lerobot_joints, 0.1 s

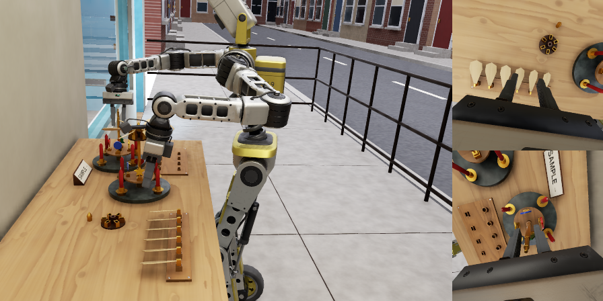R joints 85 0 -91 60 -86 78 -44, 498 81 171, -4 21 -98, 97 23 1, 26. L joints 109 124 -106 108 -99 81 -4, 223 581 172, 21 4 -98, 18 -98 -1, 40. Torso joints 464. Base. Camera -89 1555 610, 10 -94 -33, -99 -13 5
{"right_j1.pos": 85.1, "right_j2.pos": -0.2, "right_j3.pos": -90.6, "right_j4.pos": 59.8, "right_j5.pos": -85.8, "right_j6.pos": 78.0, "right_j7.pos": -44.3, "right_grip.pos": 24, "left_j1.pos": 108.8, "left_j2.pos": 124.5, "left_j3.pos": -105.8, "left_j4.pos": 108.4, "left_j5.pos": -99.4, "left_j6.pos": 81.0, "left_j7.pos": -4.4, "left_grip.pos": 36, "t1.pos": 464.2, "forward.pos": 0.0, "left.pos": 0.0, "turn_left.pos": 0.0}

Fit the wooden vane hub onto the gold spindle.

{"right_j1.pos": 86.9, "right_j2.pos": 0.7, "right_j3.pos": -89.7, "right_j4.pos": 61.0, "right_j5.pos": -84.8, "right_j6.pos": 79.6, "right_j7.pos": -43.8, "right_grip.pos": 24, "left_j1.pos": 108.7, "left_j2.pos": 124.5, "left_j3.pos": -105.9, "left_j4.pos": 108.4, "left_j5.pos": -99.4, "left_j6.pos": 80.9, "left_j7.pos": -4.4, "left_grip.pos": 36, "t1.pos": 464.4, "forward.pos": -0.1, "left.pos": 0.0, "turn_left.pos": 0.0}
